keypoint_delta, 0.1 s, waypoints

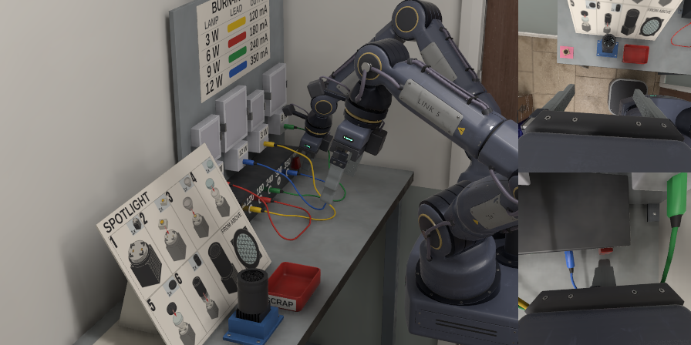R 109 889 2134, -19 93 31, 38 -22 90, 0. L 123 585 1330, -27 96 12, 40 0 92, 110. Base. Camera 926, -1 39 92, 100 2 0

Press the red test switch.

R500500500 L499500501501501499502500498 B500500500
